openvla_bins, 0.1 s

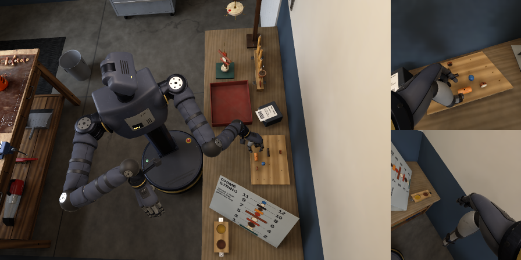R -167 296 1164, 11 38 92, 43 81 -39, 96, tips 15 -12 123, 21 106 124, 4 106 125, -13 107 122, -28 104 102. L 355 122 1601, 12 74 66, -99 8 9, 20, tips 15 -23 124, 16 -72 126, 7 -43 74, -10 -40 66, -22 -39 60. Camera 2424, -12 -38 -92

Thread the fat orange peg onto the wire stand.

128 128 128 128 128 128 255 128 128 128 128 128 128 128 128 128 128 128 128 128 128 128 128 128 129 128 128 128 52 128 128 128 128 128 128 128 128 128 128 128 128 128 128 128
